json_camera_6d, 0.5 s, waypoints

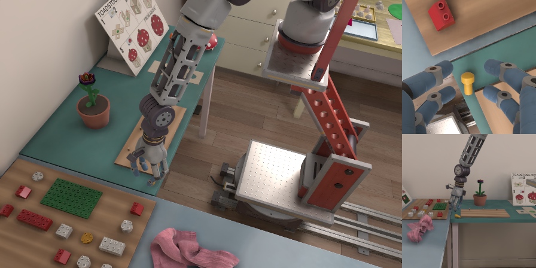R -169 128 1021, -21 75 62, -78 -51 36, 36, tips 18 -26 146, 18 26 147, -18 26 146, -18 -26 146. Camera 938, 8 -65 -76
{"arm": {"position": [-0.169, 0.128, 1.021], "rotation": [-0.588, 0.414, -0.695, -0.783, -0.509, 0.358], "gripper": 0.036, "thumb": [0.018, -0.026, 0.146], "index": [0.018, 0.026, 0.147], "middle": [-0.018, 0.026, 0.146], "ring": [-0.018, -0.026, 0.146]}}

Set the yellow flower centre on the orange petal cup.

{"arm": {"position": [-0.173, 0.157, 1.045], "rotation": [-0.574, 0.434, -0.695, -0.795, -0.499, 0.345], "gripper": 0.036, "thumb": [0.018, -0.025, 0.146], "index": [0.018, 0.026, 0.147], "middle": [-0.018, 0.026, 0.146], "ring": [-0.018, -0.026, 0.146]}}
